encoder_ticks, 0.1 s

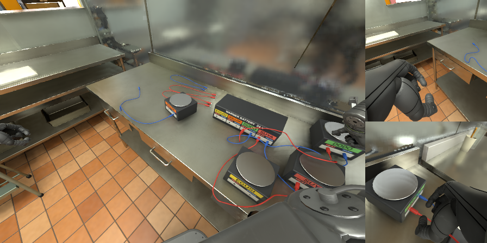R joints 41 121 -75 100 67 -57 144, 219 -732 146, 39 -21 -90, -68 -72 -13, 10, tips 14 24 90, 15 55 91, 6 36 62, -8 34 56, -18 33 50. L joints 117 79 -121 102 86 -37 57, 561 360 209, 20 -50 -84, -94 -34 -2, 8, tips 15 -25 90, 15 -54 91, 5 -36 62, -8 -34 55, -18 -33 50. Torso joints 788. Base. Head -20 45. Camera 127 -29 561, 66 -24 -71, -34 -94 0
2517,3426,1191,3181,2809,1396,3684,10,14,24,90,15,55,91,6,36,62,-8,34,56,-18,33,50,3380,2949,675,3213,3026,1631,2693,8,15,-25,90,15,-54,91,5,-36,62,-8,-34,55,-18,-33,50,788,0,0,2048,1821,2559

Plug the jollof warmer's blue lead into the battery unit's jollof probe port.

2516,3425,1193,3182,2808,1393,3685,10,14,24,90,14,56,91,6,36,63,-8,34,56,-18,33,50,3379,2947,674,3209,3029,1633,2690,8,15,-24,91,15,-55,91,5,-37,63,-8,-34,55,-17,-33,50,788,8,6,2048,1823,2559
